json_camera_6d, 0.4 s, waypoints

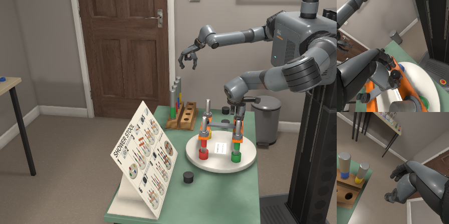R 113 -258 1972, 3 88 47, -93 -15 35, 49, tips 17 14 124, 26 79 124, 6 80 125, -13 41 67. L 306 38 1513, 2 89 46, -28 45 -85, 41, tips 17 -18 123, 26 -75 125, 6 -76 125, -13 -40 66. Base. Camera 916, -3 -89 -46
{"right": {"position": [0.113, -0.258, 1.972], "rotation": [-0.378, 0.441, -0.814, -0.925, -0.154, 0.346], "gripper": 0.049, "thumb": [0.017, 0.014, 0.124], "index": [0.026, 0.079, 0.124], "middle": [0.006, 0.080, 0.125], "ring": [-0.013, 0.041, 0.067]}, "left": {"position": [0.306, 0.038, 1.513], "rotation": [0.960, 0.107, -0.257, -0.278, 0.450, -0.849], "gripper": 0.041, "thumb": [0.017, -0.018, 0.123], "index": [0.026, -0.075, 0.125], "middle": [0.006, -0.076, 0.125], "ring": [-0.013, -0.040, 0.066]}, "base": [0.000, 0.000, 0.000]}

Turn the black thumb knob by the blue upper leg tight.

{"right": {"position": [0.112, -0.257, 1.973], "rotation": [-0.378, 0.441, -0.814, -0.925, -0.154, 0.346], "gripper": 0.049, "thumb": [0.017, 0.014, 0.124], "index": [0.027, 0.080, 0.125], "middle": [0.006, 0.080, 0.125], "ring": [-0.013, 0.041, 0.066]}, "left": {"position": [0.306, 0.040, 1.513], "rotation": [0.955, 0.116, -0.274, -0.296, 0.448, -0.844], "gripper": 0.030, "thumb": [0.017, -0.025, 0.123], "index": [0.026, -0.068, 0.125], "middle": [0.006, -0.068, 0.125], "ring": [-0.013, -0.040, 0.066]}, "base": [0.000, 0.000, 0.000]}
